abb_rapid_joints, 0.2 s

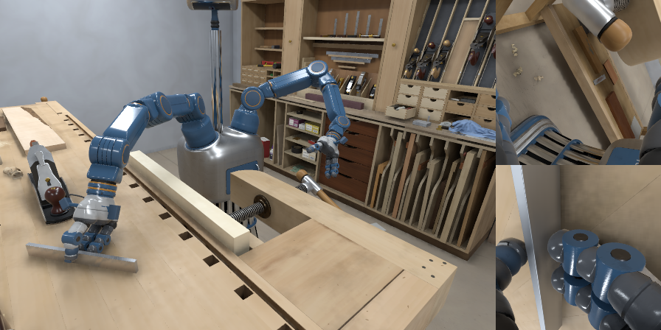R joints 45 58 8 30 -31 45 -164, 557 -723 930, 36 -44 -82, -52 63 -57, 17, tips 0 -50 116, 15 -10 106, -15 -10 106. L joints 50 49 39 106 27 34 25, 504 137 904, 28 -84 -47, -42 -55 73, 115, tips 0 72 116, 15 -71 117, -15 -71 117. Torso joints 138. Camera 1182 -802 1360, -71 59 -39, 63 77 1
T_ROB_R: MoveAbsJ [44.8,58.3,8.1,30.0,-31.2,44.8,-164.4], vmax, fine, tool0;
T_ROB_R: g_MoveTo 17.1;
T_ROB_R: Set_thumb [0.0,-49.7,115.9];
T_ROB_R: Set_index [15.2,-10.2,106.2];
T_ROB_R: Set_middle [-14.9,-9.7,106.4];
T_ROB_L: MoveAbsJ [50.1,48.6,39.2,106.1,27.3,34.2,25.2], vmax, fine, tool0;
T_ROB_L: g_MoveTo 114.6;
T_ROB_L: Set_thumb [0.0,71.6,115.7];
T_ROB_L: Set_index [15.2,-70.6,117.3];
T_ROB_L: Set_middle [-15.2,-70.6,117.3];
Set_torso [138.0];

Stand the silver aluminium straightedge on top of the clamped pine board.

T_ROB_R: MoveAbsJ [44.8,58.2,8.1,30.2,-31.2,44.8,-164.4], vmax, fine, tool0;
T_ROB_R: g_MoveTo 11.7;
T_ROB_R: Set_thumb [0.0,-39.2,115.9];
T_ROB_R: Set_index [15.2,-9.8,106.4];
T_ROB_R: Set_middle [-14.9,-10.0,106.1];
T_ROB_L: Set_thumb [0.0,71.2,116.3];
T_ROB_L: Set_index [15.2,-70.7,117.3];
T_ROB_L: Set_middle [-15.2,-70.7,117.3];
